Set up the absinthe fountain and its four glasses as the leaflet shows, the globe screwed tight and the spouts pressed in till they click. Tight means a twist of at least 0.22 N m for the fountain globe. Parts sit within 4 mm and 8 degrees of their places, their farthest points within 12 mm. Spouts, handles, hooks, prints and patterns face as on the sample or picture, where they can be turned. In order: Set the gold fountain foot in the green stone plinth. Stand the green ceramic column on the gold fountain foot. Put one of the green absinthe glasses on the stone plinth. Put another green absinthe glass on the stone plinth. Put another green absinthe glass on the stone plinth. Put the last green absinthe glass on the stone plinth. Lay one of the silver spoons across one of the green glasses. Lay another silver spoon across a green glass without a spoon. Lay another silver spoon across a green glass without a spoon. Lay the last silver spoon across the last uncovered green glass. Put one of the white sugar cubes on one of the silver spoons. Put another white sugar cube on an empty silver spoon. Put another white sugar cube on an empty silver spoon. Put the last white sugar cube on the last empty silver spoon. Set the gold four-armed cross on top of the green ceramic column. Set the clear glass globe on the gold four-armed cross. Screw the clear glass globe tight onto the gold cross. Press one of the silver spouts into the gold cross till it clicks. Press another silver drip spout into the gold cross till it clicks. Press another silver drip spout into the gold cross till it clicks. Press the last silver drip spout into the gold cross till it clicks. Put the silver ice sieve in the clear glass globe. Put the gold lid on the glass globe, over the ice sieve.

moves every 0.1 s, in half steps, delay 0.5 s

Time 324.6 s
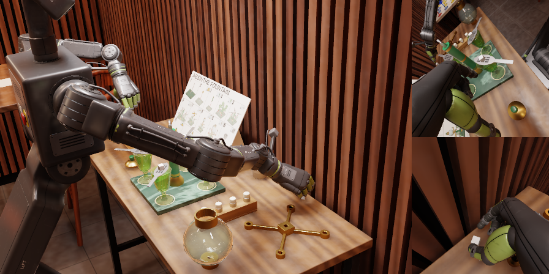C525 R563708571529582549586500448018t515524624i515570625m506543574r490541566l479539559e492637502 L416661646500600500451500587072t515512623i515394624m506457574r490460566l478461559e334601673

hold
hold
Rt500504500i500495500
hold
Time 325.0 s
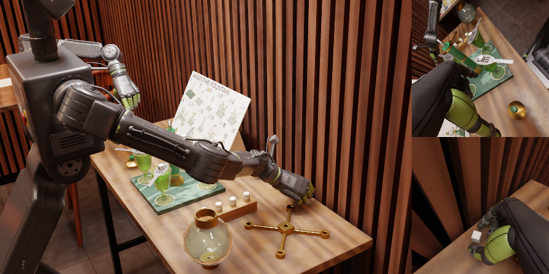C525 R563712571530582549585500448018t515524624i515570625m506543574r490541566l479539559e491638504 L416661646500600500451500587072t515512623i515394624m506457574r490460566l478461559e334601673

Rt500504500i500494500
Rt500504500i500494500
Ri500494500
Rt499503500i500494500
Rt500503500i501494500
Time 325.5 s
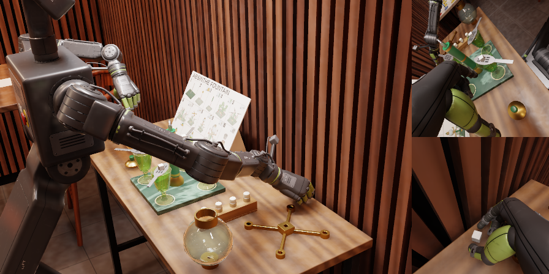C525 R563712572530582549585500448015t515525624i515568626m506543574r490541566l479539559e491638504 L416661646500600500451500587072t515512623i515394624m506457574r490460566l478461559e334601673

Rt500504500i501494500
Rt500502500i500496499
Rt500504499i500495498m500500497r500500497l500500498
hold
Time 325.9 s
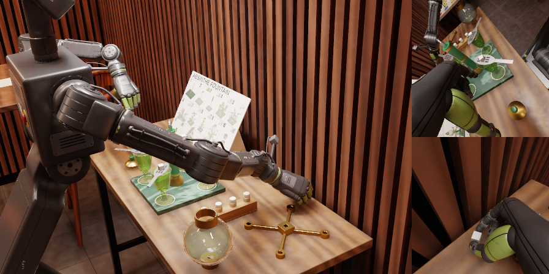C525 R563712572530582549585500448007t515530624i515560626m506543574r490541566l479539559e491638504 L416661646500600500451500587072t515512623i515394624m506457574r490460566l478461559e334601673

Ri501497498m501500497l500500497
Rt501504499m501500497r500500497
hold
Rm500500497l500501499
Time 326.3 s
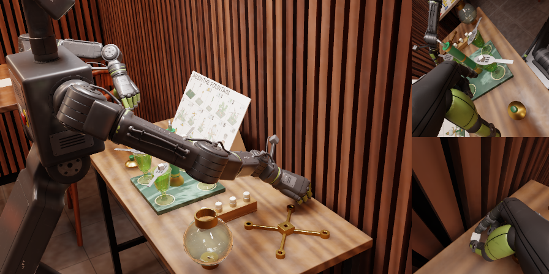C525 R563712572530582549585500448005t515530625i516558626m506543574r490541566l479539559e491638504 L416661646500600500451500587072t515512623i515394624m506457574r490460566l478461559e334601673

Rt500502500i500498500m500500499
Rt499500500i500499500m500500502r500500501l500500501
Rt500498500i500502500m500500502l500499501
Rt500495500i500504500
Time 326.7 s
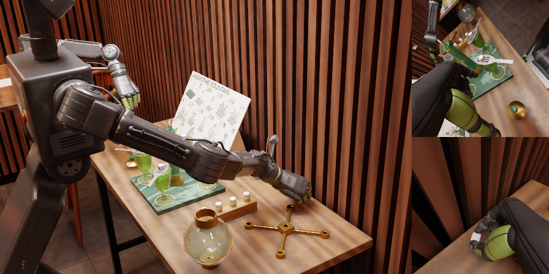C525 R563712572530582549585500448005t515530624i516558625m507543570r490541562l479539556e491638504 L416661646500600500451500587072t515512623i515394624m506457574r490460566l478461559e334601673

Ri499505500
Rt500498500i499506500m500500501r500500501
Rt500501500m500500502r500500502l501500502
hold
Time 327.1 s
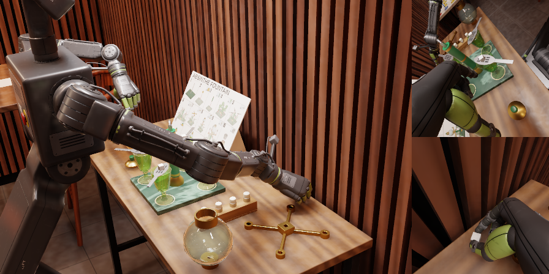C525 R563712572530582549585500448006t515530625i516559626m507543570r491541562l478540556e491638504 L416661646500600500451500587072t515512623i515394624m506457574r490460566l478461559e334601673

Rm499500502r500500502
Rr500500502l500500501
Rl500500501
R498500499m500500501
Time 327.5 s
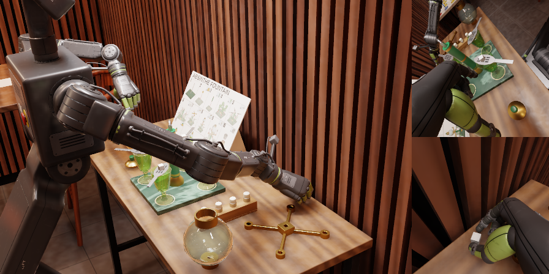C525 R563712572530582549585500448013t515526625i515565625m507543572r491540563l478539557e491638504 L416661646500600500451500587072t515512623i515394624m506457574r490460566l478461559e334601673

R497502500
R497502500
R497502500
R498500499
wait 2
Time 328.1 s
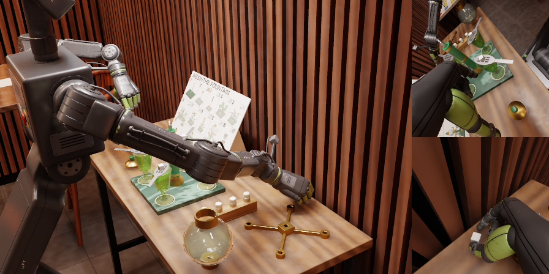C525 R563712572530582549585500448012t515527625i515566625m506543574r491540566l479539559e491639504 L416661646500600500451500587072t515512623i515394624m506457574r490460566l478461559e334601673

Rt500506500i500495500
hold
Rt500506500i500495500
Rt500505500i501495500
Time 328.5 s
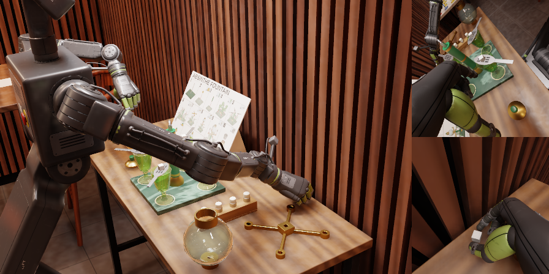C525 R563713572530582549585500448012t515527625i515566625m506543574r491540566l479539559e491639504 L416661646500600500451500587072t515512623i515394624m506457574r490460566l478461559e334601673

Rt500501500i500499500
Rt500504498i501495498m500500499r499500499l500500499
Rm500500497r499500497l500501498
Rt500507498i501494498l500500497
Ri500495499m500500497r500500497
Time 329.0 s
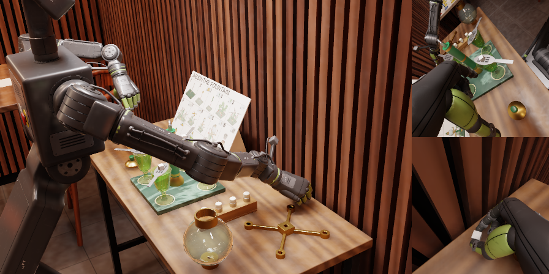C525 R563713572530582549585500448005t515533625i516561626m506543574r491540566l479539559e491639504 L416661646500600500451500587072t515512623i515394624m506457574r490460566l478461559e334601673

Rm500500497r500501498l500500498
Rm500500497r500501498
R496490499
R491476498501498498500
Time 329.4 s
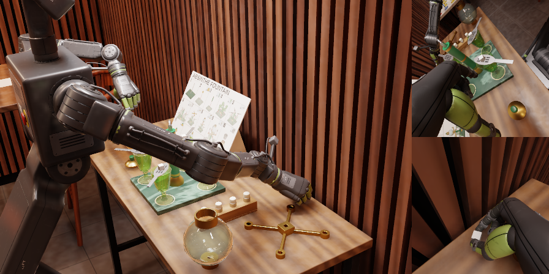C525 R563713572530582549585500448004t515533624i516560625m506544572r490541563l478540557e491639504 L416661646500600500451500587072t515512623i515394624m506457574r490460566l478461559e334601673

R478458498501494498500e510478469
R459448500500488500500e511470455
R438438506500478500500e510466444
R424430508500470500500
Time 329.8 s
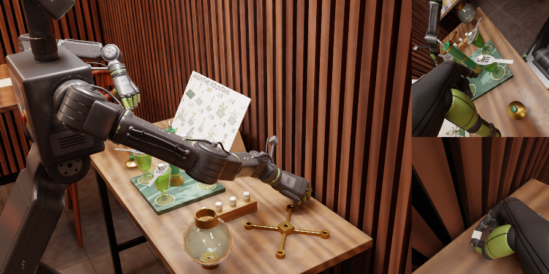C525 R562712572530582549585500448004t515534624i515561626m506544569r490541561l478540555e491639504 L416661646500600500451500587072t515512623i515394624m506457574r490460566l478461559e334601673

R414424510500464500500
R410424512499458502500
R408428515499456502500
R405432518500454500500e500456456
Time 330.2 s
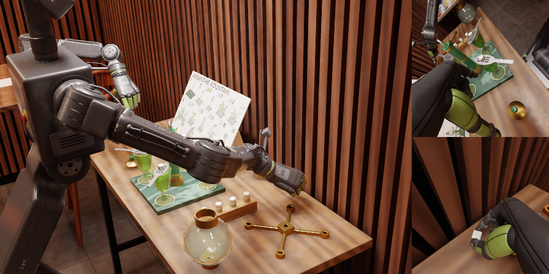C525 R552700573524582552591499458004t515534624i515561626m506544569r490541561l478540555e493633494 L416661646500600500451500587072t515512623i515394624m506457574r490460566l478461559e334601673

R401440523500452500500
R399446526502452501500
R397456532502454501500
R396466536500456500500
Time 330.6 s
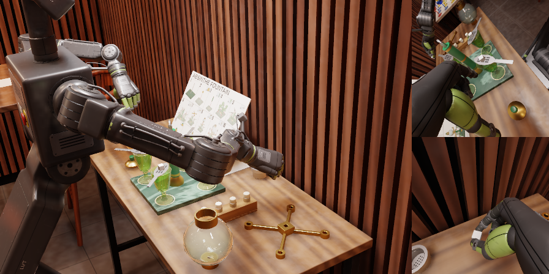C525 R535686576510582556599500483004t515534624i515561626m506544569r490541561l478540555e493625481 L416661646500600500450500587072t515512623i515394624m506457574r490460566l478461559e334601673

R396478542500460500500e511490522
R402490544500466500500e513498531
R417504538500476500500e511510537
R436512528500484500500
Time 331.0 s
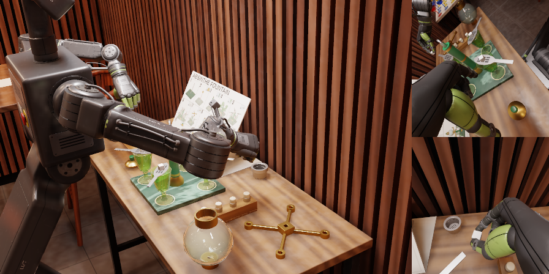C525 R510673583488582556598500521004t515534624i515561626m506544569r490541561l478540555e493619476 L416661646500600500451500587072t515512623i515394624m506457574r490460566l478461559e334601673

R462512515502490501500t501505499i501494499
R483504505
hold
R500498497500500500500
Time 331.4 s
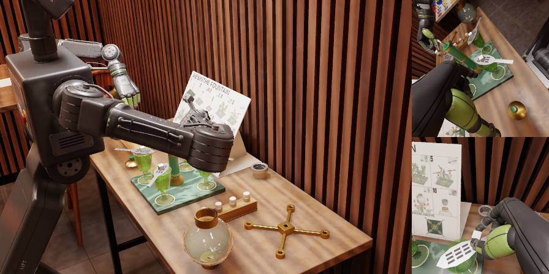C525 R492672592477582552591500541004t515534624i515561626m506544569r490541561l478540555e495619482 L416661646500600500451500587072t515512623i515394624m506457574r490460566l478461559e334601673

hold
R501498498
hold
R500502497499500494500
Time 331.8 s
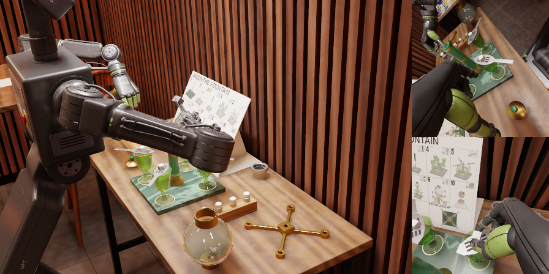C525 R487674594474582552589500545004t515533625i516560626m506544568r490541561l478540555e495621485 L416661646500600500451500587072t515512623i515394624m506457574r490460566l478461559e334601673

R498510493497502485500
R496514492495502483500
R497514495
R500510497500500497500
hold
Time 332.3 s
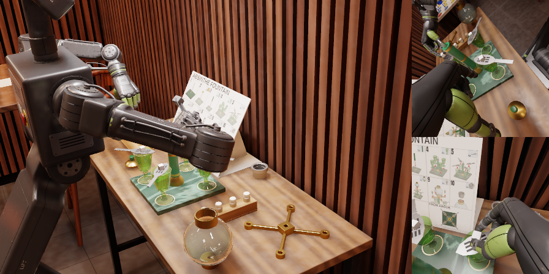C525 R487674594476582551589499545004t515533625i516560626m506544568r490541561l478540555e495621485 L416661646500600500451500587072t515512623i515394624m506457574r490460566l478461559e334601673

R500500497
hold
hold
hold
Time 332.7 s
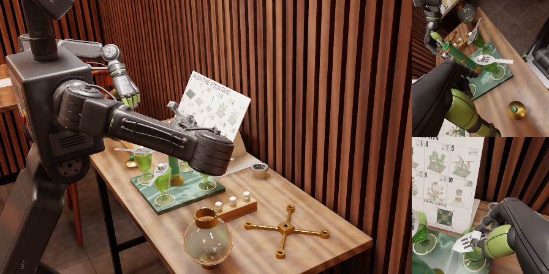C525 R487677593482585549589493544004t515533625i516560626m506544568r490541561l478540555e495624486 L416661646500600500451500587072t515512623i515394624m506457574r490460566l478461559e334601673

Rt501504499i500496499
R500498497500502500500t500501500i500499500
R500496497t500499500i500501500
R498490499t500497500i500503500
R500478497t500495500i500505500
R500472497t500492499i500508499m500500502r500500502l500500502
R500480497t500495499i500505499l501499502
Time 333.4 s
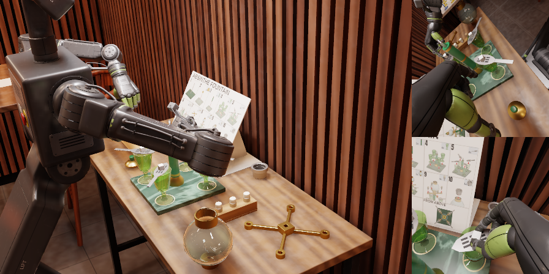C525 R487677593482585550589493544004t516533625i515561626m506544568r490541561l478540555e495624486 L416661646500600500451500587072t515512623i515394624m506457574r490460566l478461559e334601673

R498490499t500497500m500501503l501499503
Ri499500500m500500502r500500502l501500502
Rm500500502r500500502
Rt500501500m500500502l500500501
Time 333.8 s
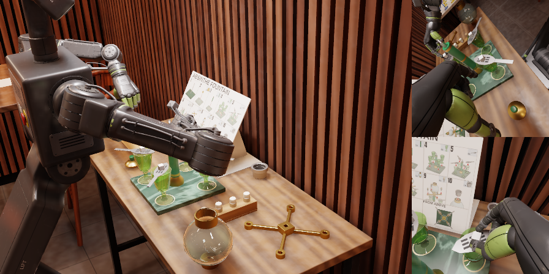C525 R487674593483585550590493543011t515528625i516566626m506544569r490541561l478540556e495622486 L416661646500600500451500587072t515512623i515394624m506457574r490460566l478461559e334601673

R500494497m500500502r500499501l500500501
R498488496m500500502r500499501
hold
hold
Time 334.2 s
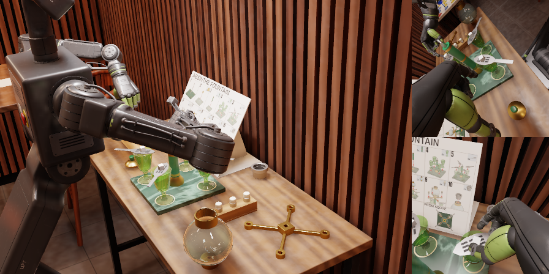C525 R487673593483585550590493543016t515525625i515568625m506544572r490541564l479539559e495622486 L416661646500600500451500587072t515512623i515394624m506457574r490460566l478461559e334601673

hold
Rt500499500i500501500m500500501
Rt500491502i501511502m499501512
Rt499478502i503523502m498510532
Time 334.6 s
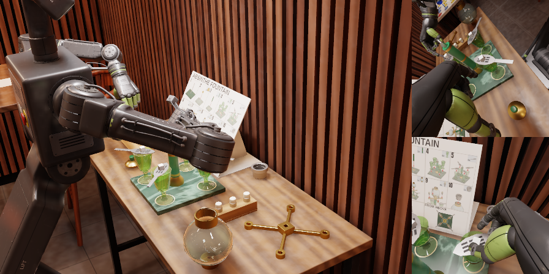C525 R487672593483585550590493543015t515526624i515568625m506543574r490540566l479539559e495621485 L416661646500600500451500587072t515512623i515394624m506457574r490460566l478461559e334601673

Rt500468499i506531499m497537547
Rt500471497i505526497m500557539
Ri506516497m502548519
Rm503532503
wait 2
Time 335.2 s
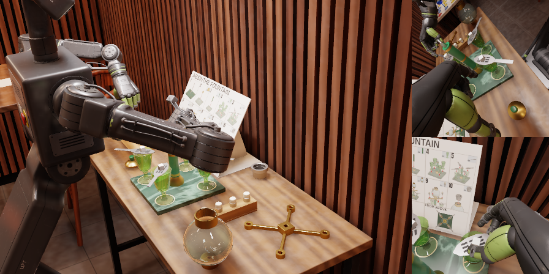C525 R487672593483585550590493543039t515512627i517585628m505547596r490540566l479539559e495621485 L416661646500600500451500587072t515512623i515394624m506457574r490460566l478461559e334601673

Rt500499500
R504498498498496499500t500515501i500488501m500488500
R513498497493488496500t500511501
R521498494485480493500t500514501i500488500m500489500
